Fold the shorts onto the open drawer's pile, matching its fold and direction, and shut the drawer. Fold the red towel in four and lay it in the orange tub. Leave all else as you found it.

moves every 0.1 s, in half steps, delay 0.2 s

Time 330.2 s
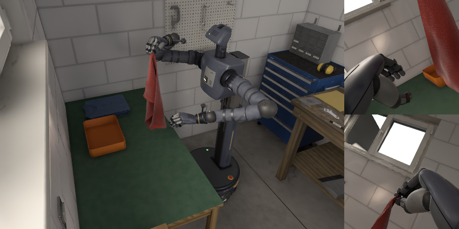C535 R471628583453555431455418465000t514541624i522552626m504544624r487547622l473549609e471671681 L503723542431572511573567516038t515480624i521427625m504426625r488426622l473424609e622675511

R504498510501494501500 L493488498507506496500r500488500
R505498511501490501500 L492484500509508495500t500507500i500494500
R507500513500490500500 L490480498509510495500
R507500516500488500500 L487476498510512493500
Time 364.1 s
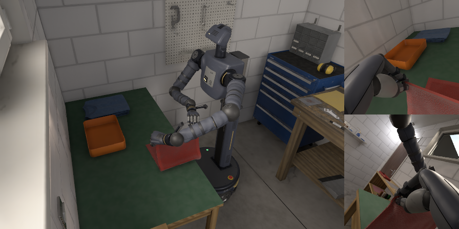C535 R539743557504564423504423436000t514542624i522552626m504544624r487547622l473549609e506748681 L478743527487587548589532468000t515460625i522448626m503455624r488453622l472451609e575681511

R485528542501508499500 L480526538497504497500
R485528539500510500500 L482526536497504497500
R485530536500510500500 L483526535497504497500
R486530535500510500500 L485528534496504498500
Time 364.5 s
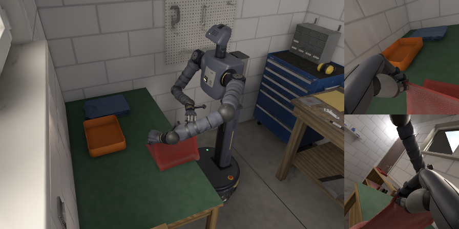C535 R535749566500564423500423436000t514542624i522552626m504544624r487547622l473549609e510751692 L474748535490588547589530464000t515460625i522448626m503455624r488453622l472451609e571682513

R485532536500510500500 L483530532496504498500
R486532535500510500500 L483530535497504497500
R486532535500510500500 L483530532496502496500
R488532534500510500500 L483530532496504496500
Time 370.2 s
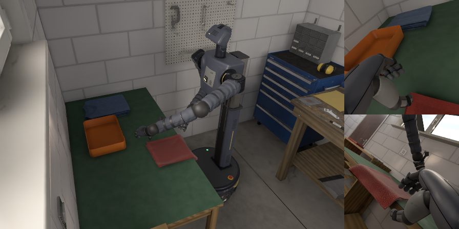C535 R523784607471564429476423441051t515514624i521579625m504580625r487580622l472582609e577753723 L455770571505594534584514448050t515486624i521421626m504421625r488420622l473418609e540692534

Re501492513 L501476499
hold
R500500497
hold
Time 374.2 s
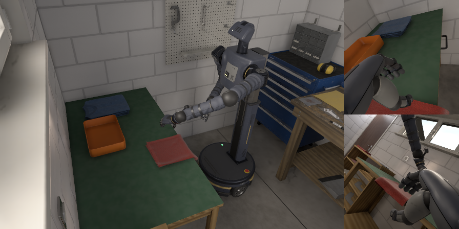C535 R565779630471564429476423441051t515514624i521579625m504579625r487580622l472582609e617750749 L496762589505594533584514448050t515486624i521421626m504421625r488420622l473418609e582684550

Re483500508
Re483500508
hold
Re484500507
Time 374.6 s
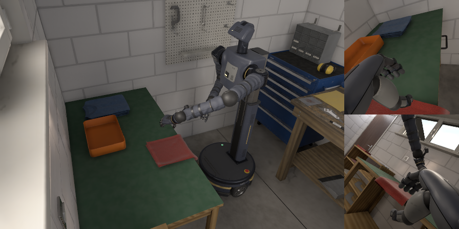C535 R565780630471564429476423440051t515514624i521579625m504579625r487580622l472582609e612750751 L496762589505594533584514448050t515486624i521421626m504421625r488420622l473418609e582684550

R500500500
Re481500507
hold
Re480500508
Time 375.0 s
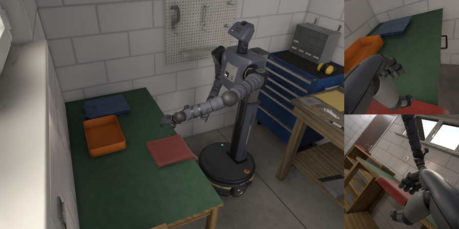C535 R564780630471564429476423440051t515514624i521579625m504579625r487580622l472582609e610750752 L496762589505594533584514448050t515486624i521421626m504421625r488420622l473418609e582684550

Re477500508
Re477500508
Re479500506
Re474498508
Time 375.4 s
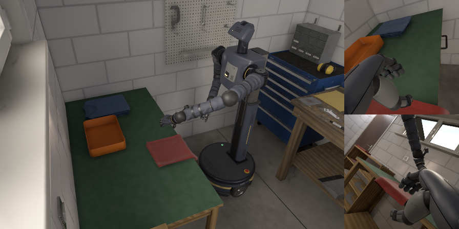C535 R565779630471564429476423441051t515514624i521579625m504579625r487580622l472582609e605750754 L496762589505594533584514448050t515486624i521421626m504421625r488420622l473418609e582684550

Re469498508
Re463498507
R497500500t500495500i500505500m500505500r500505500l501502500e464498506 L501500499t500505500i500495499m500495500r500495500l500495500
R496498498499502501500e476500501 L506496495501498501500
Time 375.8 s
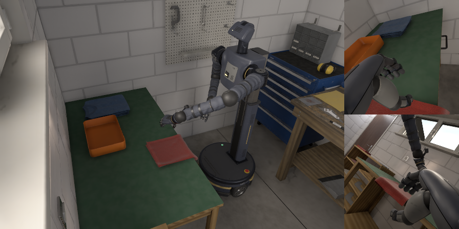C535 R565779630471564429476423441051t515514624i521579625m504579625r487580622l472582609e600750755 L496762589505594533584514448050t515486624i521421626m504421625r488420622l473418609e582684550

R495496494l500502500 L512492489503496506500t500504500i500495500
R492496491496504501500l500503500 L518488481504496510500
R488492487491506503500 L526486472505494514500
R482490484490506504500 L532486467507490516500
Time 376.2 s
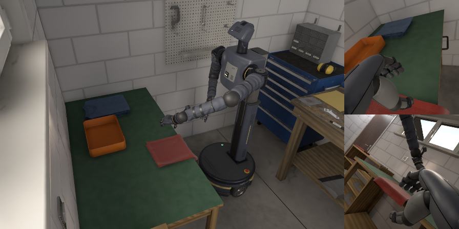C535 R563779630470563429476423441060t515509624i521584625m504584625r487584622l473585609e595750756 L497761588502594534585517450059t515490624i521416625m504416625r488416622l472413609e584683548

R479490481490508504500 L536482463508490517500
R478488480490508504500 L541480459509488521500
R478488480489510505500 L545480457509488524500
R477488478486510505500 L547482456511486523500
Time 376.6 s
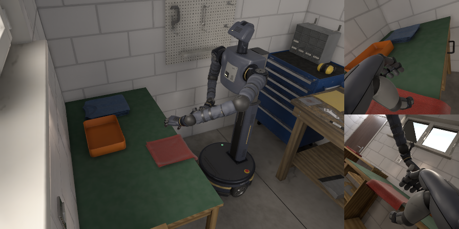C535 R559777626464557426475418449060t515509624i521584625m504584625r487584622l473587609e592752752 L504757581488591539585530457060t515491624i521415625m504416625r488415622l472413609e596685539

R475488477486510505500 L546484459511486523500
R474488478487510504500 L545488460511486526500
R477488478489510505500 L544490462511488526500
R477488478487512507500 L544490465512488524500
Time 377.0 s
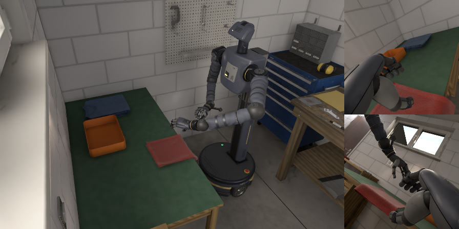C535 R554774621457548424475412459060t515509624i521584625m504584625r487584622l473587609e590755747 L513753572467584542582548468060t515491624i521415625m504416625r488415622l473413609e616692531

R477488478486512505500 L542492469512486524500
R478490480487510504500 L541496470511486526500
R479490481489510505500 L539498471511486526500
R481490480487510507500 L538500476511486526500
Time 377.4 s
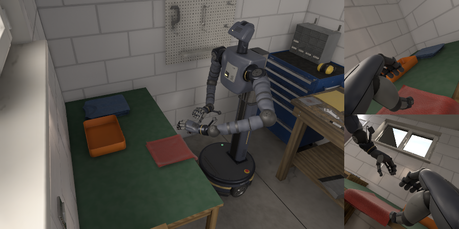C535 R548771616449539423475408470060t515509624i521584625m504584625r487584622l473587609e589758739 L521751564449573544574564481060t515491624i521415625m504416625r488415622l473413609e634703530

R481492480487510507500 L537502478508486526500
R481492480488508508500 L537504481503484527500
R479490481491508511500 L536506483499482528500
R479490481493506513500 L536508486496482528500
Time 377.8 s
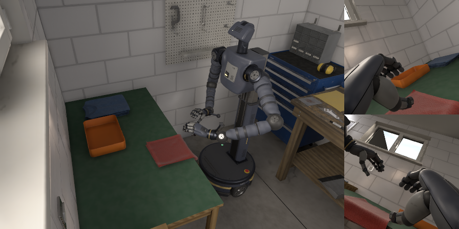C535 R544769612442529424478405480060t515509624i521584625m504584625r487584622l473587609e588760732 L529750559431559542562578492060t515491624i521415625m504416625r488415622l473413609e648712533

R482490481491506511500 L534510487496482528500
R482492481491506511500e478504468 L534514487495482530500
R482492481491506511500 L534516487495482530500
R481492482493506513500 L533518488496482528500
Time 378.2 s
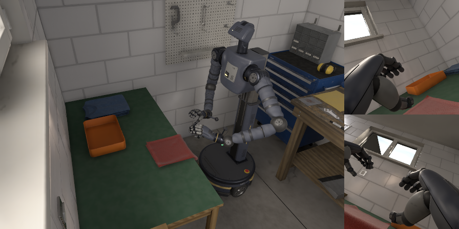C535 R540766608436519425485402487060t515509624i521584625m504584625r487584622l473587609e585761725 L536751555416544531545589497060t515491624i521415625m504416625r488415622l473413609e658721539

R484492483493506513500 L533518491496482528500
R484494483491506511500 L533520494496482528500
R485492481491506511500 L531522495496482528500
R486494483493506513500 L528524495496482528500
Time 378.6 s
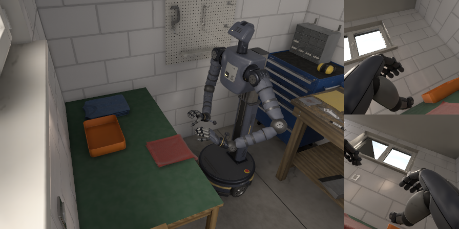C535 R536764604432509427494400493060t515509624i521584625m504584625r487584622l473587609e581762718 L543754552405526517526597499060t515491624i521415625m504416625r488415622l473413609e663730547

R488494484494506511500 L526526498496484528500
R488496487493506510500 L524524499496486525500
R489496488494506508500 L521522502498486521500
R492496488496504507500 L516518502498488518500
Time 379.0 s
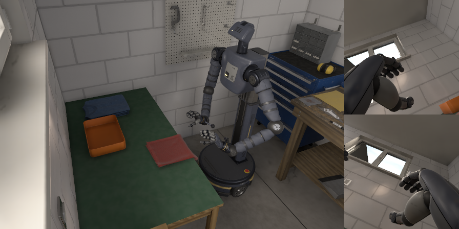C535 R533763601428499430502400499060t515509624i521584625m504584625r487584622l473587609e579762710 L549758551400506505506600498060t515491624i521415625m504416625r488415622l473413609e664739556

R495496491496502507500 L511516503498492513500
R496498496 L507510502498494510500
R497498497499502501500 L504506502
L503502500
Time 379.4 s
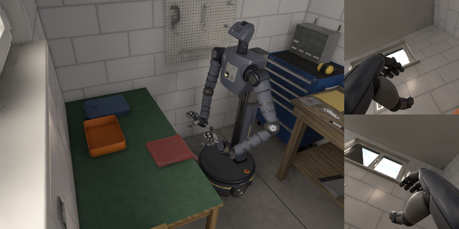C535 R531762599427492432508400503060t515509624i521584625m504584625r487584622l473587609e577761704 L552762551400494497494600497060t515491624i521415625m504416625r488415622l473413609e661745563

L501500501500500500500
hold
hold
R499502501 L500502500
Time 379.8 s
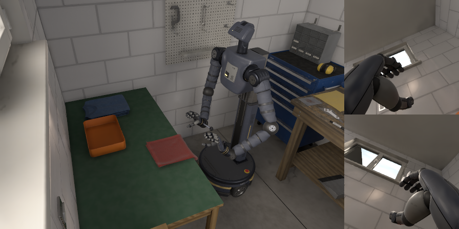C535 R531761598426492433508400503060t515509624i521584625m504584625r487584622l473587609e577761703 L553762551400492496492600497060t515491624i521415625m504416625r488415622l473413609e660746564

R499512501e497510500 L500510500e499508496
R500524500e497524500 L500524500e499522496
R500538500e499538499 L500538500e499536499
R500548500e499542496 L500550500e494544503
R500552500e500542494 L500552500e493546504
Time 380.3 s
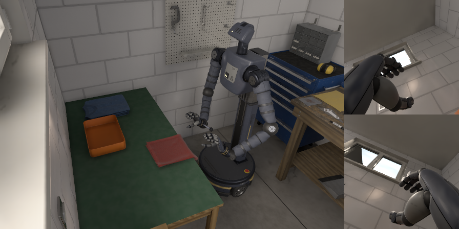C535 R531764599426492433508400503060t515509624i521584625m504584625r487584622l473587609e577763703 L553765551400492496492600497060t515491624i521415625m504416625r488415622l473413609e660749563

R500546500e502542496 L500546500e496544501
R500540500e501542499 L500540500e500542500
R500540500e500542500 L500540500e500542500
R500540500e500542500 L500540500e500542500
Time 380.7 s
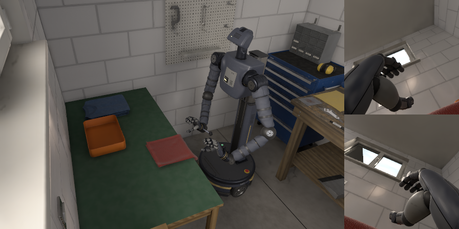C535 R530775599426492433508400503060t515509624i521584625m504584625r487584622l473587609e577772702 L553775551400492496492600497060t515491624i521415625m504416625r488415622l473413609e659758564

R500540500e499542501 L499540501e500542500
R500540500e500542500 L499540501e500542500
R500540500e500542500 L500540500e501540499
R500542500e500542500 L500540500e501540499
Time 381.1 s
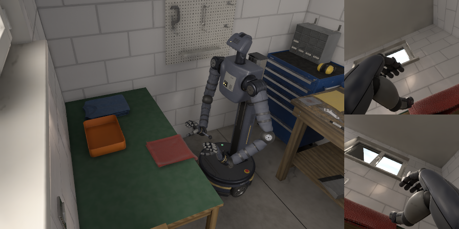C535 R531783598426492433508400503060t515509624i521584625m504584625r487584622l473587609e577781702 L553784551400492496492600497060t515491624i521415625m504416625r488415622l473413609e659767564

R500538500e499542501 L500538500e501540499
R500530500e500542506 L500530500e506538497
R501516501e500528506 L500516500e507524496
hold
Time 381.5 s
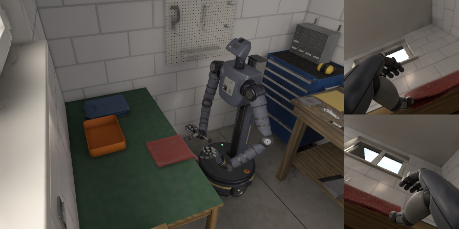C535 R530792598426492433508400503060t515509624i521584625m504584625r487584622l473587609e577790702 L552793551400492496492600497060t515491624i521415625m504416625r488415622l473413609e659776564

hold
hold
hold
R499500499
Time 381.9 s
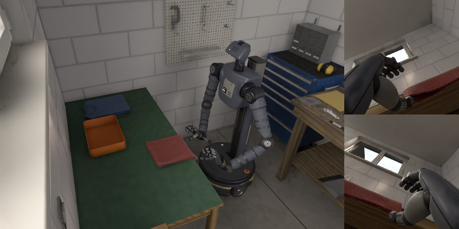C535 R531794599426492433508400503060t515509624i521584625m504584625r487584622l473587609e577793703 L553794551400492496492600497060t515491624i521415625m504416625r488415622l473413609e660779563

R492500494 L492504500t500508500i500492500m500492500r500492500l500495499
R485498487 L482506498
R477498481499500501500 L470506498
R474498478 L463504496
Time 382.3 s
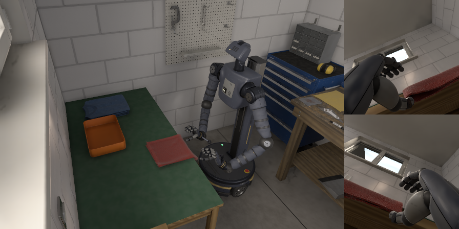C535 R530794598426492433508400503060t515509624i521584625m504584625r487584622l473587609e576793703 L551795551400492496492600497067t515494624i521411626m504412625r488411622l472411609e659779563

R472498477 L459500495
R472498479 L459498495
R474498481 L465498495500500500500
R478498485e478490482 L469498496
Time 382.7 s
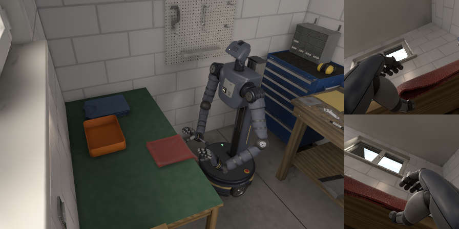C535 R524793593427491433509400504060t515509624i521584625m504584625r487584622l473587609e573792697 L544795550400492496492600497075t515498624i521407626m504408625r488408622l472408608e653781564

R482498490e476490489 L475498496
R485500492e482492492 L482498495
R493500496e490496495
Re497498500
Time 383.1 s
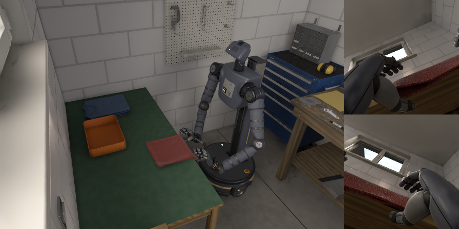C535 R519793590427491433509400504060t515509624i521584625m504584625r487584622l473587609e569790693 L537795549400492496492600497075t515498624i521407626m504408625r488408622l472408608e646782564

L500500500
hold
hold
R496500498 L492502497
R492498497e489494497 L483500494
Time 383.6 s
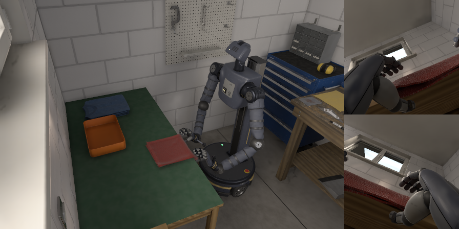C535 R519793590427491433509400504060t515509624i521584625m504584625r487584622l473587609e568789692 L537795548400492496492600497075t515498624i521407626m504408625r488408622l472408608e645782564

R492494497e483494499 L483494494
R494492500e486496505 L489490497
R500490500 L496486498
R500490500 L500484500
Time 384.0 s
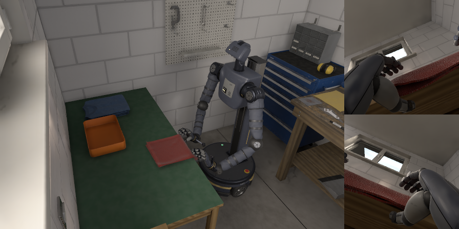C535 R518793589426491433509400504060t515509624i521584625m504584625r487584622l473587609e566788691 L534795547400492496492600497075t515498624i521407626m504408625r488408622l472408608e643782564

L503490500
hold
hold
hold
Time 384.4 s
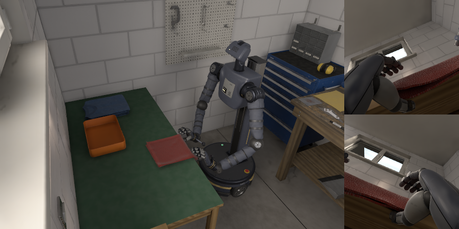C535 R518791589426491433509400504061t515509624i521584625m504584625r487584622l473587609e565788692 L534792547400492496492600497075t515498624i521407626m504408625r488408622l472408608e644782563

R504500502t500507500i500495500m500495500r500495500l500495500 L510498505t500493500i500505500m500505500r500505500l500509501
R506498503 L518494508
R508498503i500495500m500495500r500495500l500495500 L521492508m500505500r500505500
R508496503t499500500i500495500m500495500r500495500l500495500 L520490509t500494500i500505500m500505500r500505500l500506500
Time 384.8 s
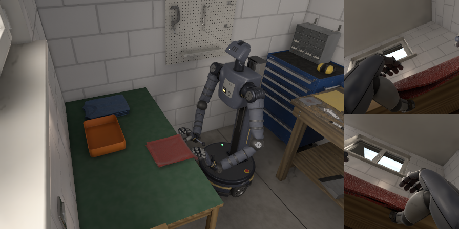C535 R518791589426491433508400504056t515511624i521582625m504582625r487582622l473584609e565788692 L535792548400492496492600497070t515495624i521410626m504410625r488410622l473413609e645782563

R510492505i500495500m500495500r500495500l500495500 L517486509t500495500m500505500r500505500l500506500
R511488506t500498500i500495500m500495500r500495500l500495500 L517484506t500495500i500505500m500505500r500505500l500506500
R511486506t500499500i500495500m500495500r500495500l500495500 L514482506t500496500i500505500m500505500r500505500l500506500
R510484505i500495500m500495500r500494500l500495500 L511482506t500496500i500505500m500505500r500505500l500505500
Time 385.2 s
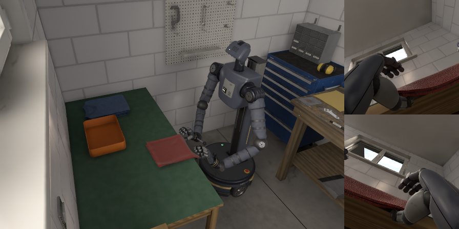C535 R520790590427491433508400504049t515512624i521576625m504576625r487576622l473578609e566789694 L539789549400492496492600497057t515488624i521415626m504417625r488416622l473422609e650781563

R508486503i500495500m500495500r500494500l500495500 L510480505t500496500i500505500m500504500r500505500l500506500
R504490502i500495500m500495500r500494500l500495500 L507482502t500496500i500505500m500504500r500505500l500505500
R501496501i500495500m500495500r500494500l500495500 Lt500496500i500505500m500504500r500505500l500505500
R500502500i500495500m500495500r500494500l500495500 L500500500t500496500i500505500m500504500r500505500l500505500
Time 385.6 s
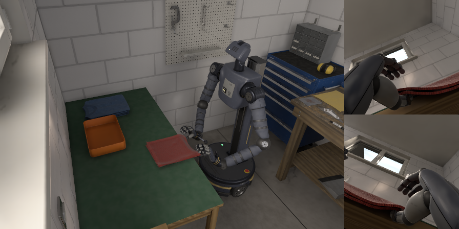C535 R522787591426491433508400504044t515511624i521570625m504570625r487569622l473572609e567790697 L541786550400492496492600497047t515484624i521421626m504422625r488422622l472429609e655779562

R500506500i500495500m500495500r500494500l500495500 L500506500t500496500i500506500m499504500r500505500l500505500
R500506500i500495500m500495500r500494500l500495500 L500508500t500496500i500506500m499504500r500505500l500505500
R500506500i500495500m500495500r500494500l500495500 L500508500t500496500i500506500m500504500r500505500l500505500
R499506499i500495500m500495500r500494500l500495500 L499506501t500496500i500506500m500504500r500505500l500505500
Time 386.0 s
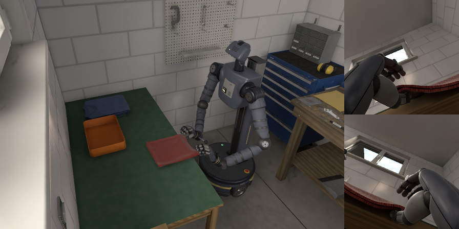C535 R522787591426491433509400504037t515511624i521564625m504564625r487562622l472566609e567790697 L541785550400492496492600497037t515480624i521428626m504427625r488428622l472435609e655779562

R499506499i500495500m500495500r500494500l500495500 L499506501t500496500i500506500m500504500r500505500l500505500
R500506500i500495500m500495500r500494500l500495500 L500506500t500496500i500506500m500504500r500505500l500505500
R500508500i500495500m500495500r500494500l500495500 L500506500t500496500i500506500m500504500r500505500l500505500
R500508500i500494500m500495500r500494499l500495500 L500506500t500495500i500506500m500504500r500505500l500505500
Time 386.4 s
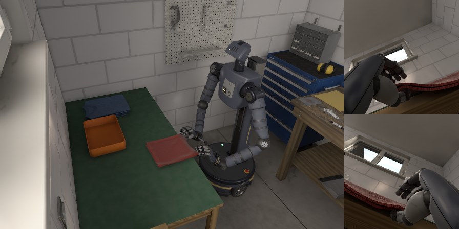C535 R522789591427491433509400504031t515511624i521558626m504557625r487555622l472559609e567790696 L541787550400492496492600497026t515475624i521435626m504432625r488434622l472441609e654780562

Ri500494500m500495500r500495499l500495500 L500506500t500495500i500506500m500504500r500505500l500505500
R499502501i500494499m500495500l500495500 L500506500t500495500i500506499m500504500r500505500l500505500
R499502501i500494498m500495500l500495500 L499506501t500495500i500506499m500504500r500505500l501505500
Rt501515499m500498499 L499508501t500495500i500506500m500504500r500505500
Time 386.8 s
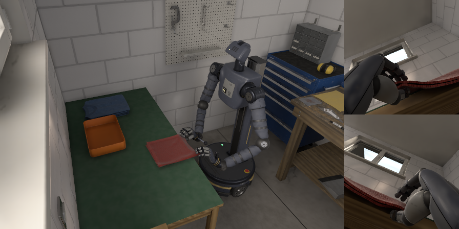C535 R522790591427491433509400504025t515511624i521552626m504551625r487548621l472553609e567790695 L541788550400492496492600497015t515470624i521443626m504437625r488440622l472447609e654780563

Rt502528496i499491496m500496497 L500508500t500495500m500504500r500505500
Rt503538491i498486494m501493496 L500506500t500495500i500505500m500504501r500505500
Rt503532489i497485492m501491496 Lt500493499i499506498m500504500r500505500
Rt502529489m501490496 Lt500492499m500505500r500505500
